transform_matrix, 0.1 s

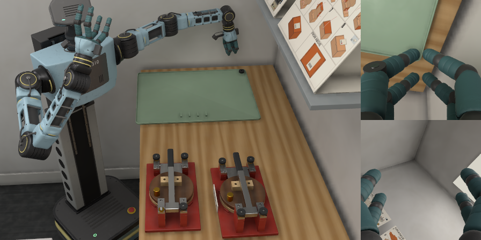R 348 -66 680, -25 61 75, 29 -70 66, 99, tips 19 -58 131, 19 58 131, -19 58 131, -19 -58 131. L 187 819 134, 8 15 -99, -89 46 0, 3, tips 19 10 131, 19 -9 131, -19 -10 131, -19 10 131. Base. Camera 1477 -745 1282, -57 53 -63, 68 73 0
right matrix: -0.924 0.286 -0.255 0.348 -0.383 -0.697 0.606 -0.066 -0.004 0.657 0.754 0.680; gripper: 0.099; thumb: 0.019 -0.058 0.131; index: 0.019 0.058 0.131; middle: -0.019 0.058 0.131; ring: -0.019 -0.058 0.131
left matrix: -0.451 -0.889 0.077 0.187 -0.876 0.457 0.151 0.819 -0.170 0.001 -0.985 0.134; gripper: 0.003; thumb: 0.019 0.010 0.131; index: 0.019 -0.009 0.131; middle: -0.019 -0.010 0.131; ring: -0.019 0.010 0.131
base: 0.000 0.000 0.000

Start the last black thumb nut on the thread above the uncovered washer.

right matrix: -0.923 0.287 -0.255 0.349 -0.384 -0.698 0.604 -0.066 -0.005 0.656 0.755 0.680; gripper: 0.100; middle: -0.019 0.057 0.131
left matrix: -0.451 -0.889 0.077 0.187 -0.876 0.457 0.152 0.820 -0.170 0.001 -0.985 0.134; ring: -0.019 0.009 0.131
base: -0.031 0.036 -0.060
